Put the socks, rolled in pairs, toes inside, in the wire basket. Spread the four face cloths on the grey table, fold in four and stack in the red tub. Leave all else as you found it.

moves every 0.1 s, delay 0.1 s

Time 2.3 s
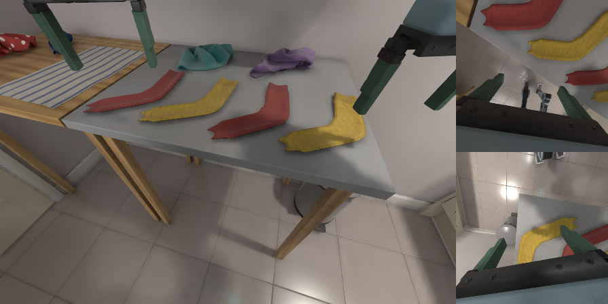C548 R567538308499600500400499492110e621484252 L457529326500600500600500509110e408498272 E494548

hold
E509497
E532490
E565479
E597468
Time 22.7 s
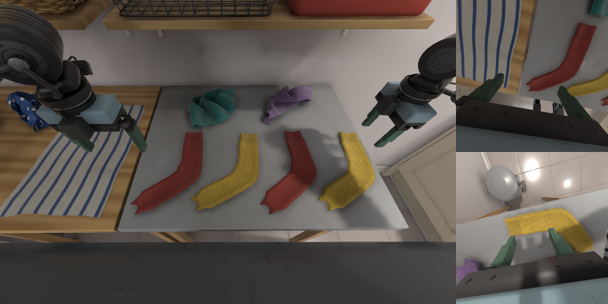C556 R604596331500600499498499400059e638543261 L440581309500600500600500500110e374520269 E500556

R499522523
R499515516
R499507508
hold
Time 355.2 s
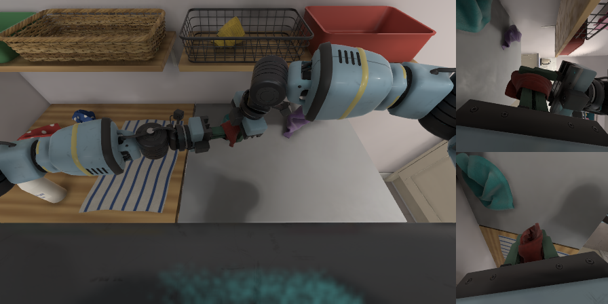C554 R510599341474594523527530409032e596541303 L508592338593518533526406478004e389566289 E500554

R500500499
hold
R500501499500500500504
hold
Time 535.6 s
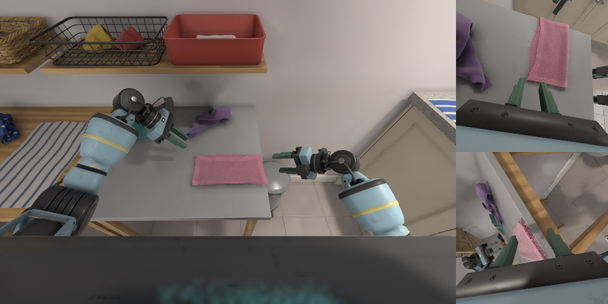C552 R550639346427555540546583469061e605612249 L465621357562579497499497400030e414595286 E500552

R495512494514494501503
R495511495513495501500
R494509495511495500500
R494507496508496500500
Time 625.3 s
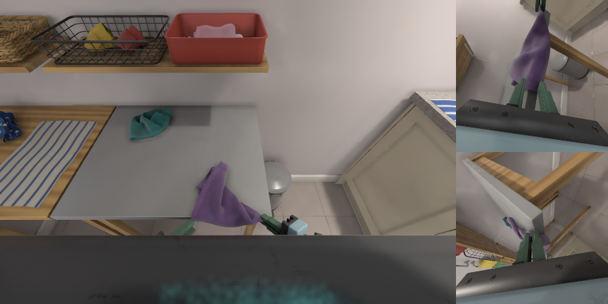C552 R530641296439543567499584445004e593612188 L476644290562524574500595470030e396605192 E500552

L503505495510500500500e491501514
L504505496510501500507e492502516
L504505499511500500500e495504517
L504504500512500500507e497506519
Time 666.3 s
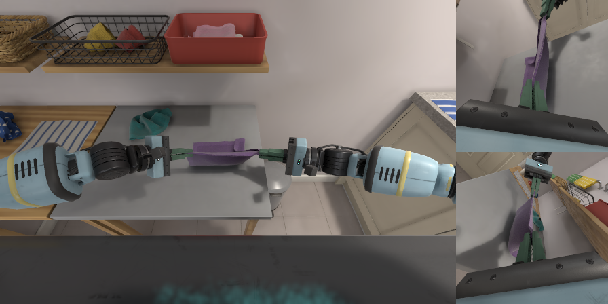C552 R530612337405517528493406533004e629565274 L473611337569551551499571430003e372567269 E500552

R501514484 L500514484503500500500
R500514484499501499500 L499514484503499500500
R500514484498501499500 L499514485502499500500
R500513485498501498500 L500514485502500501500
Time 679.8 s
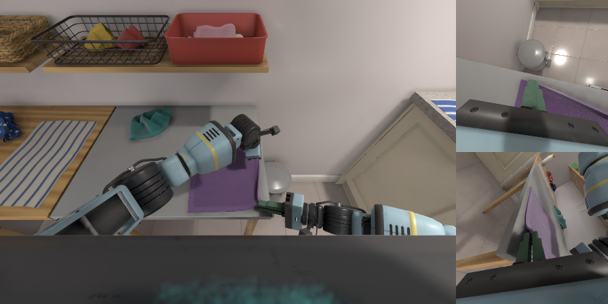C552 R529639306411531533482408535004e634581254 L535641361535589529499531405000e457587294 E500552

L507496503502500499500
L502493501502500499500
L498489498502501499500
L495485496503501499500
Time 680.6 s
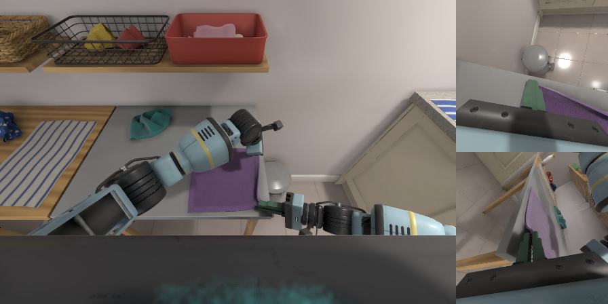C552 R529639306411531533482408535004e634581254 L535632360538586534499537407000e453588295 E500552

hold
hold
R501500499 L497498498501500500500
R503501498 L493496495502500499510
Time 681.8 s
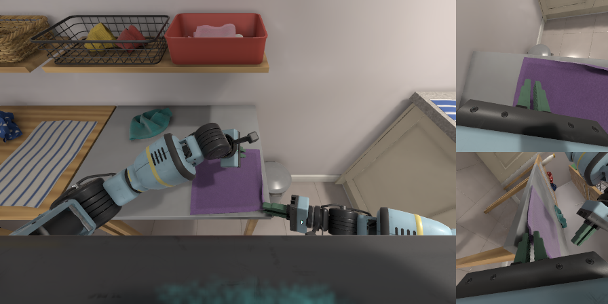C552 R533640305411531533482408535010e635579252 L515624346543579544499549413008e425596289 E500552

R501497500 L473494477505502497500
R501498500500500500503 L475496478505501498509
R502498500 L477499478506501498500
R504497499 L479501478506502498506
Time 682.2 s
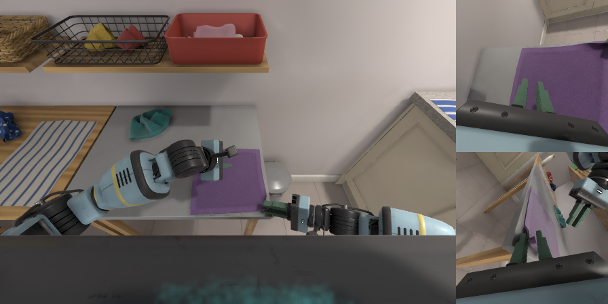C552 R533638305411531533482408535019e636579252 L503622336548573550499557418017e409598281 E500552

R508496498 L480503476506502498500
R511496496 L480504475506502498507
R513496495 L480505474506502498500
R514496495500500500503 L481506473506502498507
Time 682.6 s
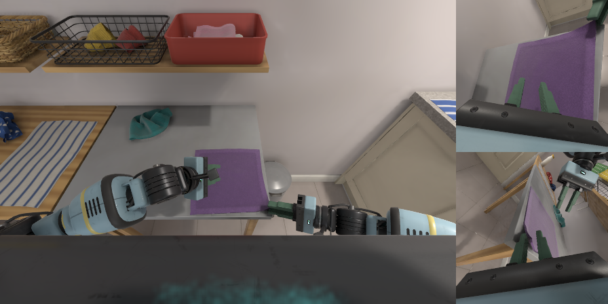C552 R537637303411531534482408535019e638576251 L494623325551566555499564423030e396600269 E500552

R514496495 L481508473506502498500
R511495496500500500505 L482508475506502498506
R509494496501499499500 L483508477506502498500
R507494496503499498505 L485508478506502498507
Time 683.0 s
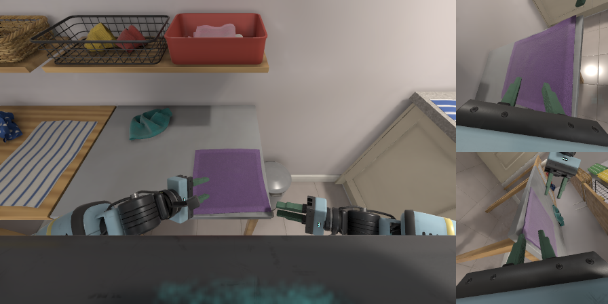C552 R543635301411531534482408535027e641571248 L486626313555559559499571430043e385598255 E500552

R506493496505499497500 L486508481506501498500
R505491497507499496504 L488508485506501498504
R505490497509498495500 L490508488505502498500
R505491497510498494505 L490509489505502498504
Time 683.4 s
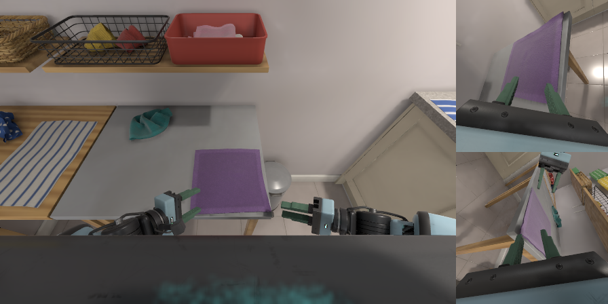C552 R545631300412533535476407527036e643567245 L480630305558552563499577437054e377596242 E500552

R505491497511498493500 L490510491505501499500
R504491497510498493505 L491511491505501499504
R504492498509498494500 L492510492505501499500
R503494498508498495504 L494509493504501499504
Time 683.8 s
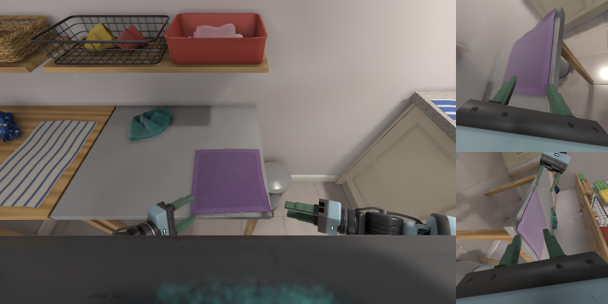C552 R547627298415536537465407511046e645563241 L475634301561546565499582443062e374594233 E500552

R502495499506499497500 L496507495503501499500
R501497500504499498500 L497505497
L499502498501501500500
R500499500
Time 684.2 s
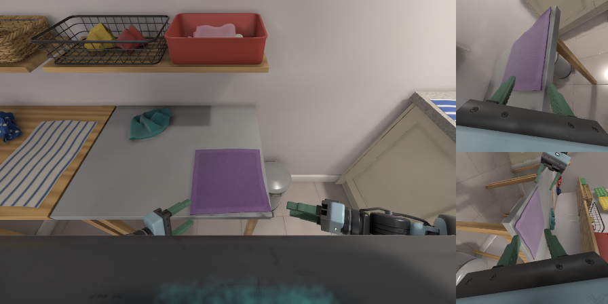C552 R548625298416537538460408503050e645562239 L474637299562543566500584446066e374594228 E500552

hold
hold
hold
R499500500501500500500
R497499499502499500500
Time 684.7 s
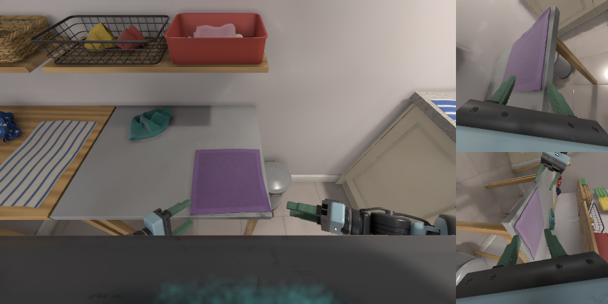C552 R548625298416537539461408503050e646561239 L474637299563542565499584446066e374594227 E500552

R493498498503497500500
R490497497506495500500
R487495495508494501500
R483494493510492501500e497511502
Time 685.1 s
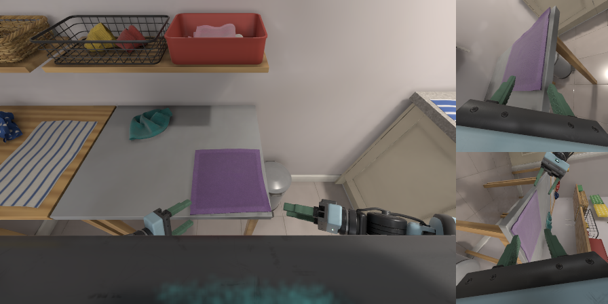C552 R545624296414535536461408494050e645563239 L474637299563542565499584446066e374594227 E500552

R481493493512491501500e496513502
R479492492514490501500e495514502
R476490490516489502500e494516502
R475490488517489502500e493518502 L500501500
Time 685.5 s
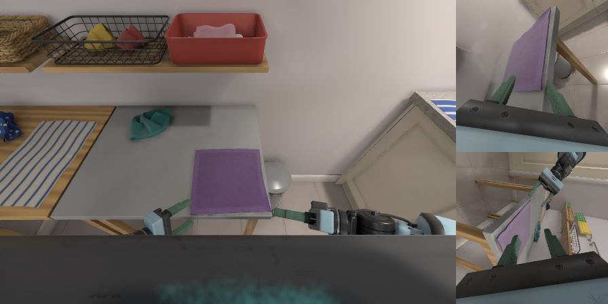C552 R535621293408527529465411470050e643568241 L474637299563542566499584446066e374594228 E500552

R475489487519489502500e492520501
R475488486521489503500e491521499
R475487486523489503500e490523497
R476487487525490503500e489524496
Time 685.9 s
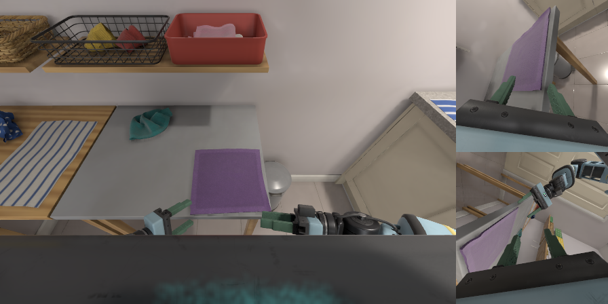C552 R524616287403516519475424439050e640577241 L474637299563542565499584446066e374594228 E500552

R477488487525492503500e488525494
R479488488526493502500e487525491
R480490489528494502500e485525488
R483492491528496501500e484525486
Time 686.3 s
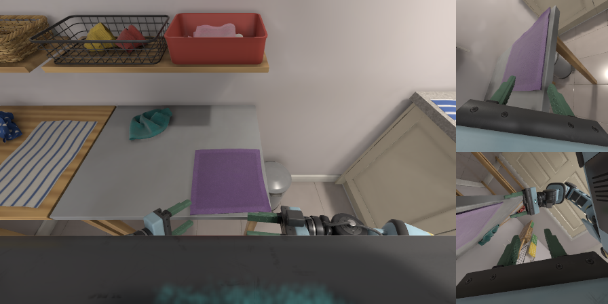C552 R514610281401507511487454412050e634588238 L474637299563542565499584446066e374594227 E500552

R485493494528498500500e483524483
R487495497527500499500e482523481
R490497500528502498500e482522479
R493501504527504496500e481521477
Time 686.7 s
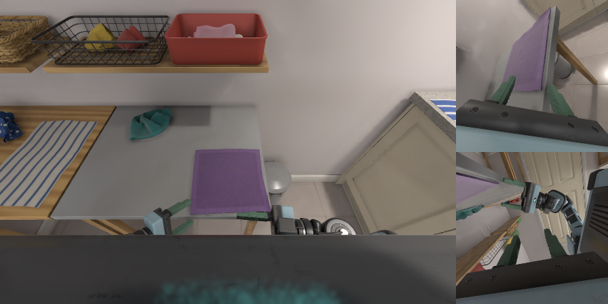C552 R507608280401503511489495401050e626599231 L474637299563542566499584446066e374594228 E500552

R496502507526506494500e481518475
R499504509525507492500e480516474
R502509512523508491500e480514473
R506511514521509490500e481511473
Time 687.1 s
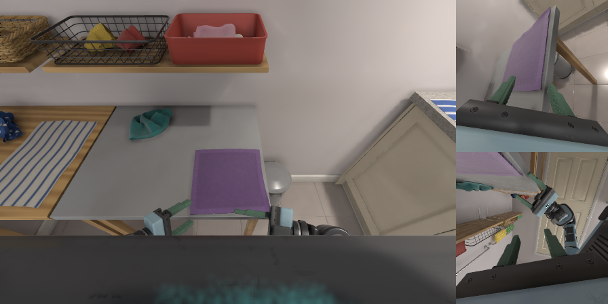C552 R506609282403507521483535408050e618607220 L474637299563542565499584446066e374594227 E500552

R510512515519510488500e481509472
R513514515516510486500e482508472
R516515515515511486500e482505473
R519517514513511485500e482503473
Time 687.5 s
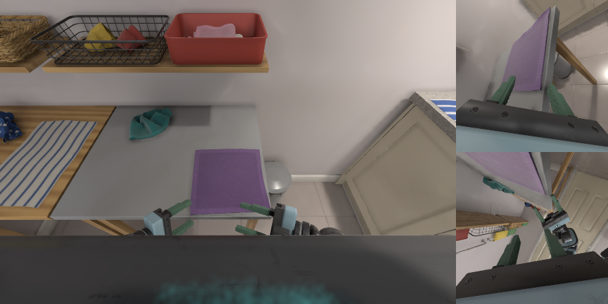C552 R511615289409517538480563425050e609611209 L474637299563542565499584446066e374594227 E500552

R522518513511510485500e482502474
R523518511508509485500e484501477
R523517509506509486500e485500479
R522516507505508487500e486499480
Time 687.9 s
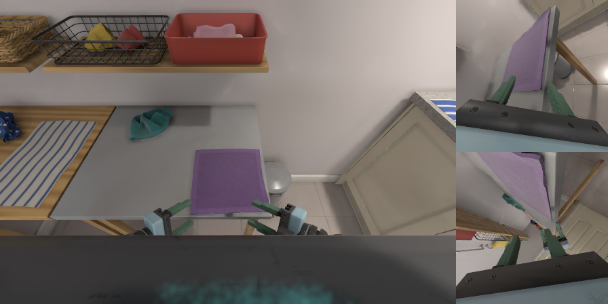C552 R520623294421529554486578438050e602612198 L474637299563542565499584446066e374594227 E500552

R521515505504507487500e487499482
R520513503503506488500e489498485
R518511502503505490500e491498487
R515508502502504493500
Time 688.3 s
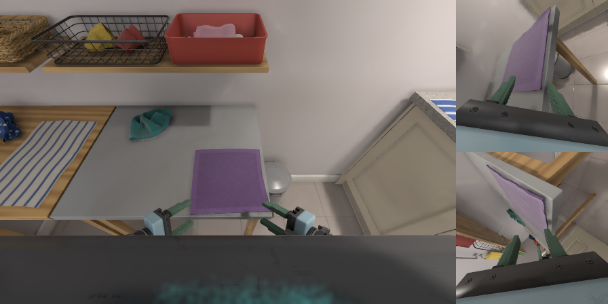C552 R530629296434539564496583444050e597612190 L474637299563542565499584446066e374594227 E500552

R511506501501503495500
R506504500500502496500
R503502500
hold
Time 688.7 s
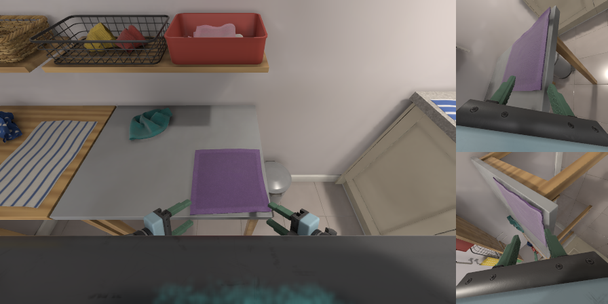C552 R534631296439543567500584445050e594611187 L474637299563542565499584446066e374594227 E500552

hold
R499500500500500500504
R499502500 L500501500
R499504499500500500504 L501502499
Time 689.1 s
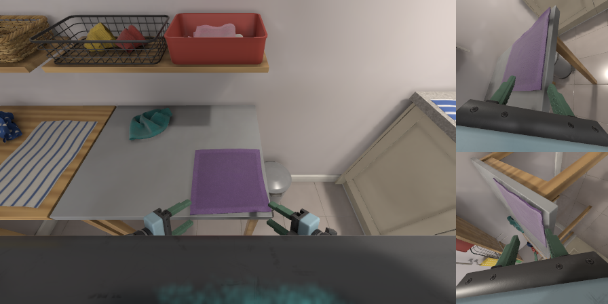C552 R534631296439543567500584445054e594611187 L474637299563542565499584446066e374594227 E500552

R498507498 L501503498
R498510498500500501503 L501504497
R498512498 L502505497499499500500
R498513498500500500503 L502507497
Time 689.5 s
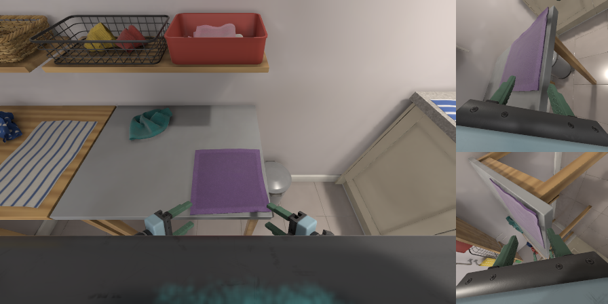C552 R533635296439543567499584445060e594611187 L474638298563542565499584446066e374595226 E500552

R497513497 L502508496
R497512498500500500503 L503507496
R498511499 L503506496
R498510499 L502506497
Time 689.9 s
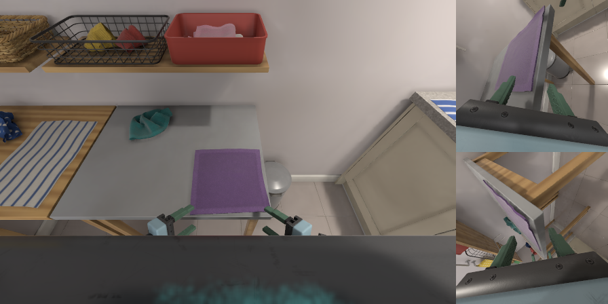C552 R532640295439543567499584445066e594610186 L476641296562543566500584446066e376597224 E500552

R498508500 L501506498
R499507502 L501505499
R499506504 L502505500
R499505505 L502504501
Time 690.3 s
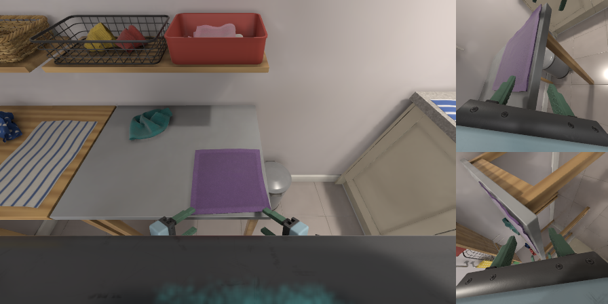C552 R531644295439543567499584445066e594611187 L476644295562543566500584446066e377598223 E500552

R499504506 L501504503
R499504507 L501504504
R499504508 L501504504
R499503509 L501503504
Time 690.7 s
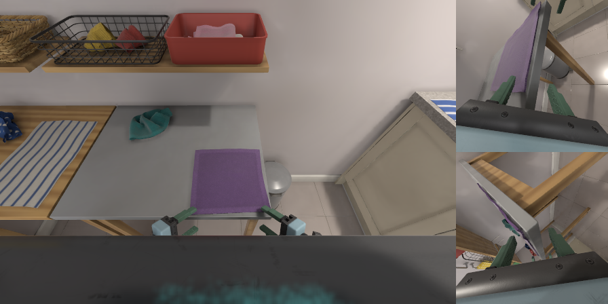C552 R531646298439543567499584445066e593613189 L477646297562543566500584446066e379600223 E500552

R499502508e501503508 L500502504
R499501506 L500501502
R500501503
L500501500
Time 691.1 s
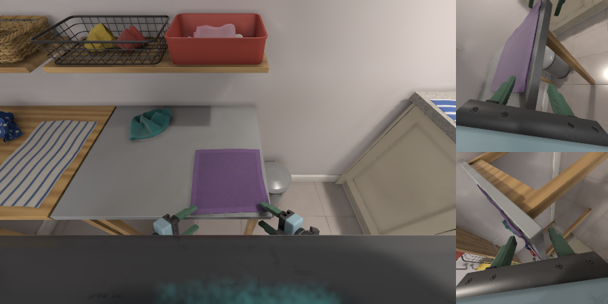C552 R531647302439543567499584445066e593614193 L477647298562543566500584445066e379600224 E500552

hold
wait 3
L500501500
L500503500
L500505500
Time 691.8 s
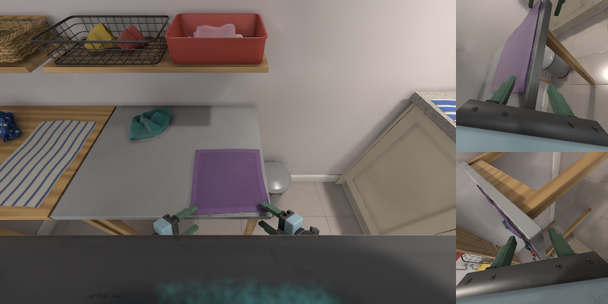C552 R531647302439543567499584445066e593614193 L477647298562543566500584445066e379600224 E500552

L500505500
L500505500
L500506500
L500506500
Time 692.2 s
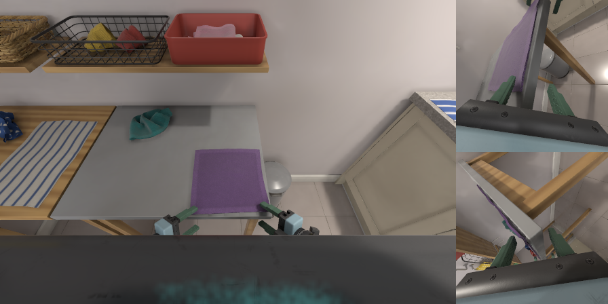C552 R531647301439543567499584445066e593614193 L477649298562543566500584446066e380601224 E500552

L500506500
L500500500
hold
hold
